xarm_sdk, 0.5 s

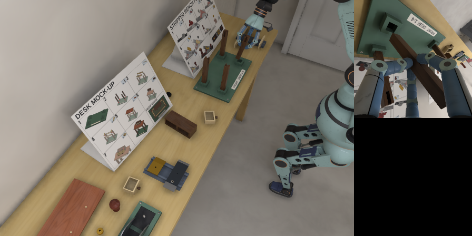R 496 -3 144, 14 56 -82, -13 83 55, 13, tips 0 -9 142, 17 7 146, -15 5 146. Base. Camera 224 1213 1167, 28 -53 -80, -88 -47 1
arm.set_servo_cartesian([496.0, -2.9, 144.2, 146.1, 10.8, -178.1])
arm.set_gripper_position(77)
arm.move_thumb(0.0, -9.2, 142.5)
arm.move_index(16.7, 6.5, 145.8)
arm.move_middle(-15.2, 5.2, 145.6)
base.move(0.0, 0.0, 0.0)

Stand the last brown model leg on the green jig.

arm.set_servo_cartesian([493.7, -6.4, 140.1, 146.7, 10.7, -178.3])
arm.set_gripper_position(0)
arm.move_thumb(0.0, -9.8, 143.4)
arm.move_index(-5.3, 3.3, 134.8)
arm.move_middle(7.7, 3.3, 133.6)
base.move(0.0, 0.2, 0.0)
